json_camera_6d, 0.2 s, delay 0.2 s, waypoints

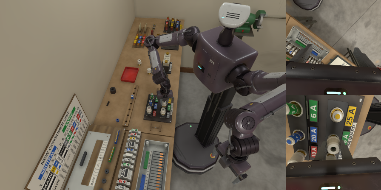R 162 58 1454, 5 64 77, 100 -6 -2, 33. L 323 284 755, 5 63 77, 43 69 -59, 110. Base. Camera 1249, -5 -63 -77
{"right": {"position": [0.162, 0.058, 1.454], "rotation": [-0.040, -0.769, 0.638, 0.998, -0.064, -0.015], "gripper": 0.033}, "left": {"position": [0.323, 0.284, 0.755], "rotation": [0.902, -0.363, 0.235, 0.429, 0.686, -0.588], "gripper": 0.110}, "base": [0.000, 0.000, 0.000]}

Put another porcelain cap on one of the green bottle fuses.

{"right": {"position": [0.162, 0.059, 1.456], "rotation": [0.736, -0.545, 0.402, 0.676, 0.547, -0.494], "gripper": 0.000}, "left": {"position": [0.322, 0.283, 0.755], "rotation": [0.902, -0.362, 0.236, 0.429, 0.685, -0.589], "gripper": 0.110}, "base": [0.000, 0.000, 0.001]}
